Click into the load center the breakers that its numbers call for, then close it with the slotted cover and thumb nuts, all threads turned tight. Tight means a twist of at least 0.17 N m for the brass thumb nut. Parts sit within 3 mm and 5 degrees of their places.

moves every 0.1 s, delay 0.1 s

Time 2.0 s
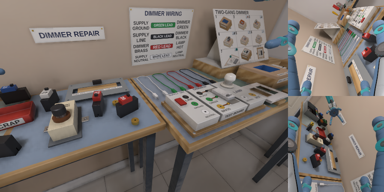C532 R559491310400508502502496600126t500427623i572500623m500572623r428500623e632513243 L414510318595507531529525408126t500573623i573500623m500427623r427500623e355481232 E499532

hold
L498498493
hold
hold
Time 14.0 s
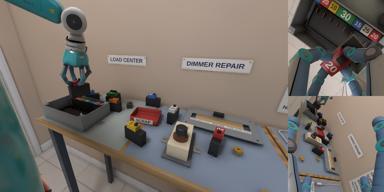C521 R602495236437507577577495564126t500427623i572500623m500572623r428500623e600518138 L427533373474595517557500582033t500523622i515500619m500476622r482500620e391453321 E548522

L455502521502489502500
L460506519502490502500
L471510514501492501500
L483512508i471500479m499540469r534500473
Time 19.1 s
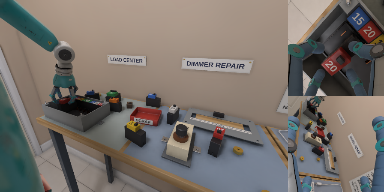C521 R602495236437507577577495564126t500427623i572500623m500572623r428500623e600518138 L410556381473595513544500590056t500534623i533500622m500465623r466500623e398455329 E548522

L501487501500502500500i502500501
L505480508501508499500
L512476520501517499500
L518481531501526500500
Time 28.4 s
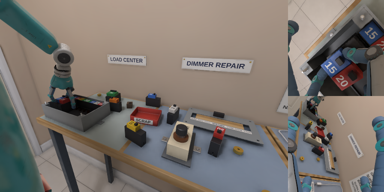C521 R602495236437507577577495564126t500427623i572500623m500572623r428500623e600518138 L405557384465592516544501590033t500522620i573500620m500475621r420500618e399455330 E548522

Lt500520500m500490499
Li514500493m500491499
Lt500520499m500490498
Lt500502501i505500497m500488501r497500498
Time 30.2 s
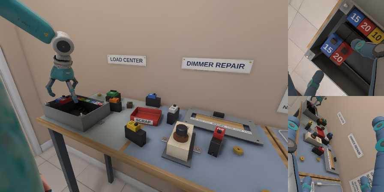C521 R602495236437507577577495564126t500427623i572500623m500572623r428500623e600518138 L414546378471594517561505579063t500538623i598500606m500462623r402500607e393452324 E548522

L544495474492526497500
L543499474492526497500
L543501474493526498500
L544501473494527497500
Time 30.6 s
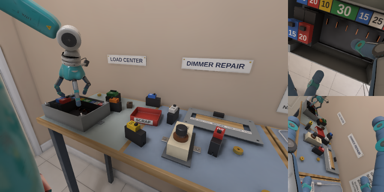C521 R602495236437507577577495564126t500427623i572500623m500572623r428500623e600518138 L434545367481597516587509548063t500538623i598500606m500462623r402500607e395452325 E548522

L544501473495527497500
L544501474496527497500
L543501474496526497500
L544501474497527497500
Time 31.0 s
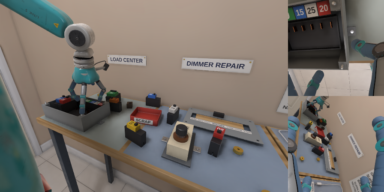C521 R602495236437507577577495564126t500427623i572500623m500572623r428500623e600518138 L454546355491598515599508509063t500538623i598500606m500462623r402500607e400453330 E548522

L544501474498527497500e523502518
L544501474498527497500
L543501474499527497500
L543502474500527496500
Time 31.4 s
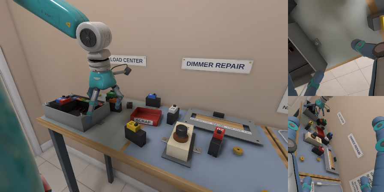C521 R602495236437507577577495564126t500427623i572500623m500572623r428500623e600518138 L473547344501599515594503467063t500538623i598500606m500462623r402500607e411455338 E548522

L539501476500524497500
L535500478500521497500
L526500484501516498500e523502510
L517500490501511498500e517499506
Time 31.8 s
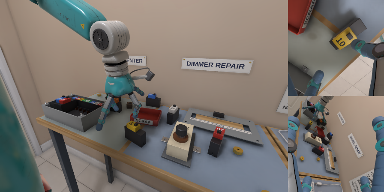C521 R602495236437507577577495564126t500427623i572500623m500572623r428500623e600518138 L489548335510599514580501439063t500538623i598500606m500462623r402500607e424457344 E548522

L508499495e509500502
L501499498500501500500
hold
hold
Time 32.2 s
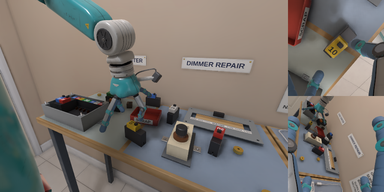C521 R602495236437507577577495564126t500427623i572500623m500572623r428500623e600518138 L491547333511598514576500436063t500538623i598500606m500462623r402500607e426457345 E548522

Lt500497500i476500515m500503500r524500515
Li463500517r537500517
hold
Li478500505r521500504
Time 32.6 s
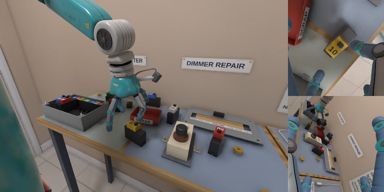C521 R602495236437507577577495564126t500427623i572500623m500572623r428500623e600518138 L491547333511598514577500436058t500536623i568500622m500464623r432500622e426457345 E548522

Li485500501r514500501
Li487500500r512500500
Li488500500r512500500
Li488500500r512500500
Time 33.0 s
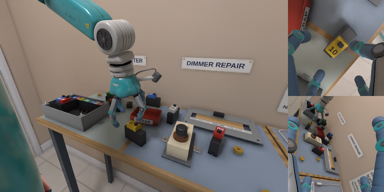C521 R602495236437507577577495564126t500427623i572500623m500572623r428500623e600518138 L491547334511598514577500436058t500535623i551500623m500465623r448500623e426457345 E548522

Li488500500r512500500
Li488500500r512500500
Lt500497500i496500500m500505500r504500500
Lt500488497i486500498m500517496r514500498
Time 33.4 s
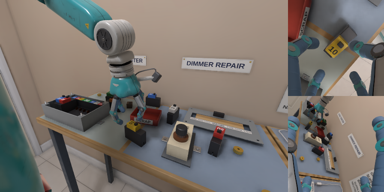C521 R602495236437507577577495564126t500427623i572500623m500572623r428500623e600518138 L491547334511598514577500436056t500535623i539500623m500465623r460500623e426457345 E548522

L500499500t500499500i498500500m500501500r502500500
L501504501t500504500i498500500m500495500r503500500
L502511501m500491502
L502517502
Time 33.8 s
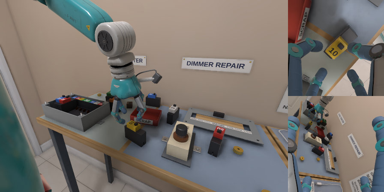C521 R602495236437507577577495564126t500427623i572500623m500572623r428500623e600518138 L491550334511598514577500436054t500534623i535500623m500467623r465500623e427458346 E548522

L503520502
L503518502
L502513501
hold
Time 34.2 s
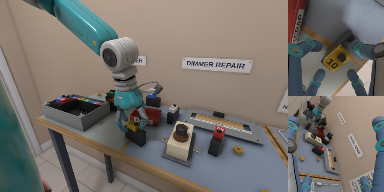C521 R602495236437507577577495564126t500427623i572500623m500572623r428500623e600518138 L493558335511598514577500436057t500535623i535500623m500465623r465500623e431463347 E548522

L499500500
L499499500
hold
Lt500497501i496500501m500505500r504500501
Lt500489501i489500501m500512500r511500501
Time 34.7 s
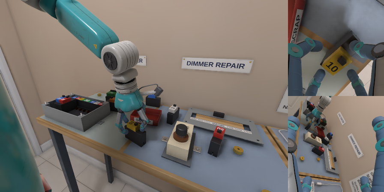C521 R602495236437507577577495564126t500427623i572500623m500572623r428500623e600518138 L493558335511598514577500436057t500535623i535500623m500465623r465500623e431463347 E548522

Lt500489500i488500500m500512500r512500500
Lt500488500i488500500m500511500r512500500
Lt500491497i487500495m500513495r514500495
Lt500481490i473500485m500528484r527500485
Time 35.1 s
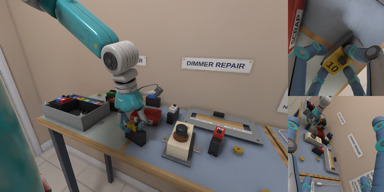C521 R602495236437507577577495564126t500427623i572500623m500572623r428500623e600518138 L493558335511598514577500436037t500525624i523500623m500475624r477500624e431463347 E548522

L500497500t500471481i465500473m500540470r535500473
L499490500500499500500t500473483i474500481m500537474r529500479
L498481501500498500500t500473483i474500481m500538472r530500478
L492470504499495500500t500471482i472500480m500540470r532500476
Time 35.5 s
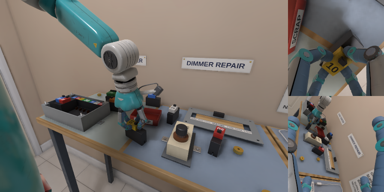C521 R602495236437507577577495564126t500427623i572500623m500572623r428500623e600518137 L492556335511599514577500437033t500523622i515500619m500477623r482500621e429461347 E548522

L484463508499490500500t500471481i472500479m500540469r533500475
L472465514498482500500i471500478m500541468r533500474
L463472520497475500500
L457482523497470501500
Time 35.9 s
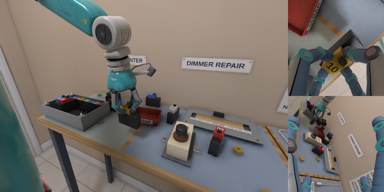C521 R602495236437507577577495564126t500427623i572500623m500572623r428500623e600518138 L483542340508599513589499454033t500523622i515500619m500477622r483500621e413454339 E548522

L455491525497469501500
L454496526498468501500
L454497526499468501500
L454497526500468502500
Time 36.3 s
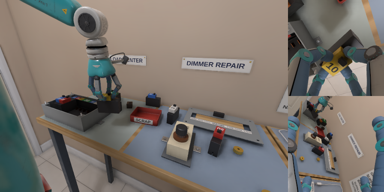C521 R602495236437507577577495564126t500427623i572500623m500572623r428500623e600518138 L464539351501599511600499500033t500523622i515500619m500477622r483500621e399452329 E548522

L454497526500468502500
L454497526500468501500
L454497526501468502500i472500479r532500475
L454497525502469502500e490502490
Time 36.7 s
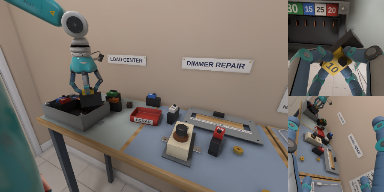C521 R602495236437507577577495564126t500427623i572500623m500572623r428500623e600518138 L441538365493599509585501552033t500523622i515500619m500477622r483500621e392451322 E548522

L454497525502469502500
L458497524503471502500
L462498521503474502500
L473498515502481501500
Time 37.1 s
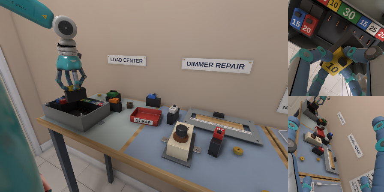C521 R602495236437507577577495564126t500427623i572500623m500572623r428500623e600518138 L424538374487599508558501581033t500523622i515500619m500477622r483500621e390452319 E548522

L482498510501487501500
L491498505501494501500
hold
Lt500470480i472500480m499541467
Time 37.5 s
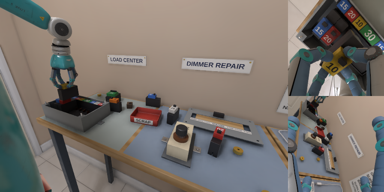C521 R602495236437507577577495564126t500427623i572500623m500572623r428500623e600518137 L417538378485599508544500590033t500523622i515500619m500477622r483500621e390452320 E548522

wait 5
L500499500
hold
hold
Li473500481m499541467r532500476
Li501500497r502500496
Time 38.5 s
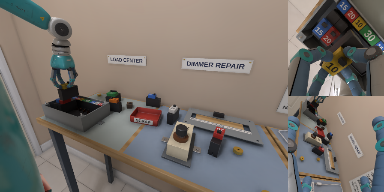C521 R602495236437507577577495564126t500427623i572500623m500572623r428500623e600518138 L417538378485599508544500590033t500523622i515500619m500477622r483500621e390452320 E548522

Li509500500r486500503
Li518500506r482500505
Li518500505r482500504
Li518500504r481500503
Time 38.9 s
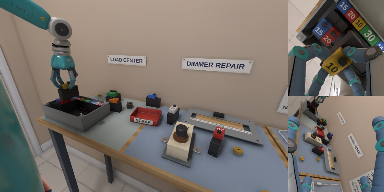C521 R602495236437507577577495564126t500427623i572500623m500572623r428500623e600518138 L417538378485599508544500590033t500523622i529500623m500477622r467500625e390452320 E548522

Li519500502r481500501
Li519500501r481500500
Li519500499m500541466r480500498
Li519500497r480500496
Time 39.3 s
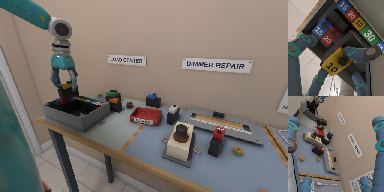C521 R602495236437507577577495564126t500427623i572500623m500572623r428500623e600518138 L417538378485599508544500590033t500523622i553500624m500477622r443500625e390452320 E548522

Li519500496r481500495
Li519500495r481500494
hold
hold
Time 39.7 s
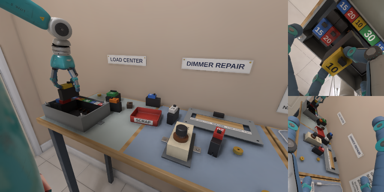C521 R602495236437507577577495564126t500427623i572500623m500572623r428500623e600518138 L417538378485599508544500590033t500523622i572500620m500477622r423500620e390452320 E548522

L498505500499499499500
L496512500499499498500
L496519501
L497523501500500499500
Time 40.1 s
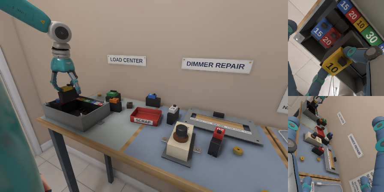C521 R602495236437507577577495564126t500427623i572500623m500572623r428500623e600518138 L416543378486599507544500590033t500523622i574500619m500477622r421500618e392452322 E548522

L499522500
L499519500
L499517500
L499515500500500500500
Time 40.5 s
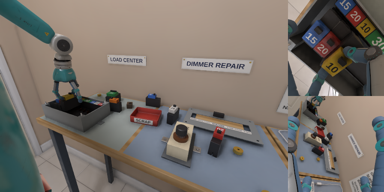C521 R602495236437507577577495564126t500427623i572500623m500572623r428500623e600518138 L416553379487599507544500590033t500523622i574500619m500477622r421500618e395453326 E548522

L500513500
L500512499
L501512500
L500512501
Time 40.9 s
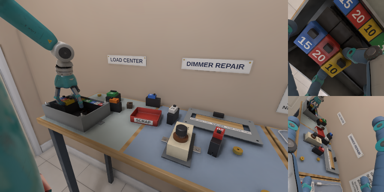C521 R602495236437507577577495564126t500427623i572500623m500572623r428500623e600518138 L416557379487599507544499590033t500521621i574500619m500475622r421500618e398455329 E548522

L499512500
hold
hold
L500504499
L500498499
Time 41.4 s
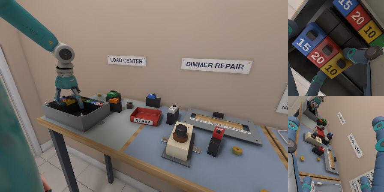C521 R602496236437507577577495564126t500427623i572500623m500572623r428500623e600518138 L416557379487599507544499590033t500522620i574500619m500476621r421500618e398455329 E548522

L500497499
L500496499
hold
hold
Lt500485492i513500494m500530482r486500491
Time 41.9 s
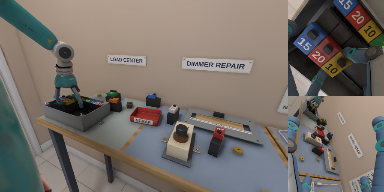C521 R602495236437507577577495564126t500427623i572500623m500572623r428500623e600518137 L416557379487599506544500590033t500522621i574500619m500476621r421500618e397454328 E548522

Lt500516501m500497499
Lt500520500i512500494m500492499
Lt500520500m500492498
Lt500507499i503500498m500491498
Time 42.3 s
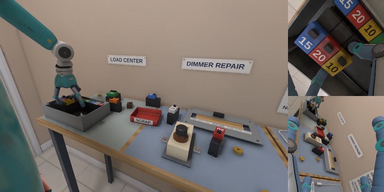C521 R602495236437507577577495564126t500427623i572500623m500572623r428500623e600518138 L416556379487599507544500590056t500540621i588500613m500471620r408500611e397454328 E548522

Lt500498501i506500497m500489501r496500497
Lt500495502i506500497m500492503r495500497
Li506500497m500496503r495500497
Lt500499501i505500496r496500497
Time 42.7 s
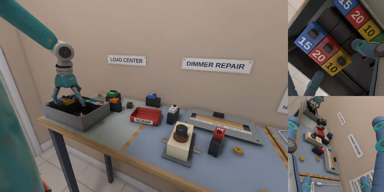C521 R602495236437507577577495564126t500427623i572500623m500572623r428500623e600518138 L416556379487599507544500590063t500538623i595500609m500461622r403500608e397454328 E548522

Lm500501501
hold
hold
L501491501i501500499
L504483502500500501500
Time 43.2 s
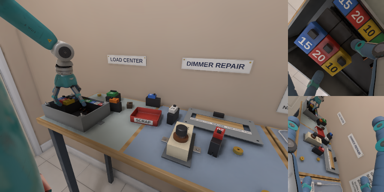C521 R602495236437507577577495564126t500427623i572500623m500572623r428500623e600518138 L416556379487599506544500590063t500538623i597500607m500462623r402500606e397454328 E548522

L513477508501499502500
L525475515501498503500
L535482522502497505500
L542491526502497506500
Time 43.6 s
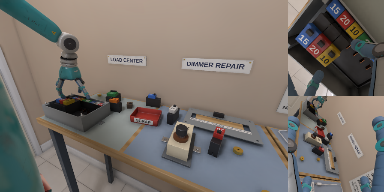C521 R602495236437507577577495564126t500427623i572500623m500572623r428500623e600518138 L426546385482598508541500591063t500538623i597500607m500462623r402500606e401454331 E548522

L545498527502497507500
L545502527503497507500e548509529
L545503528503497506500
L544502527503497506500
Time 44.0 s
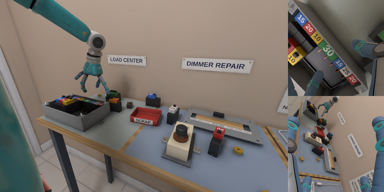C521 R602495236437507577577495564126t500427623i572500623m500572623r428500623e600518137 L443546396473596510537501593063t500538623i597500607m500462623r402500606e421458343 E548522

L541503524503497506500
L535503522503497505500
L526502516502498504500
L517501510501499502500
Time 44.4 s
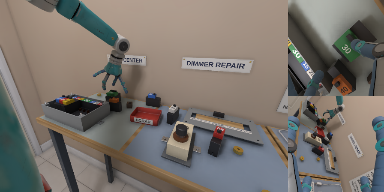C521 R602495236437507577577495564126t500427623i572500623m500572623r428500623e600518137 L460548406465593512533500594063t500538623i597500607m500462623r402500606e440465349 E548522

L507499504501500501500
hold
hold
L499499500
